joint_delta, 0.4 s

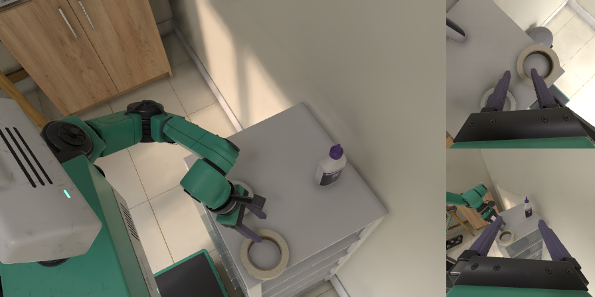R joints -14 53 43 98 -53 90 -49, 385 -300 283, 43 86 -27, 83 -49 -25, 80. L joints 41 31 -52 125 -137 94 28, 362 -26 65, 35 -29 -89, -65 -76 0, 45. Torso joints 784. Camera 250 -253 879, 14 48 -87, 89 -44 -10

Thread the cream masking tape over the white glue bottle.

L496503498499499493498500
